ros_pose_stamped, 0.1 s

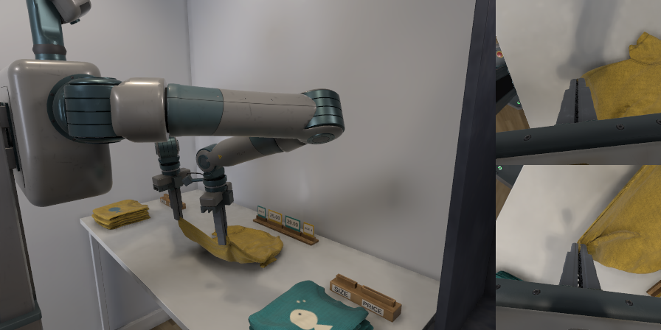R 414 -137 148, 10 -1 -100, 87 49 8, 3. L 414 130 149, 9 1 -100, 100 0 9, 2. Base. Camera -114 -859 582, 64 73 -22, 75 -66 -2
right_pose: {position: {x: 0.4144, y: -0.1372, z: 0.1477}, orientation: {x: 0.507, y: 0.861, z: 0.023, w: 0.043}}
right_gripper: {position: 0.0028}
left_pose: {position: {x: 0.4137, y: 0.1300, z: 0.1485}, orientation: {x: 0.707, y: 0.706, z: 0.035, w: 0.030}}
left_gripper: {position: 0.0023}
base: {forward: 0.0000, left: 0.0000, turn_left: 0.000}

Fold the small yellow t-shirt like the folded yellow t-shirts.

right_pose: {position: {x: 0.3907, y: -0.1417, z: 0.1249}, orientation: {x: 0.476, y: 0.877, z: 0.026, w: 0.056}}
right_gripper: {position: 0.0006}
left_pose: {position: {x: 0.3907, y: 0.1263, z: 0.1268}, orientation: {x: 0.706, y: 0.705, z: 0.044, w: 0.038}}
left_gripper: {position: 0.0030}
base: {forward: 0.0000, left: 0.0002, turn_left: 0.000}
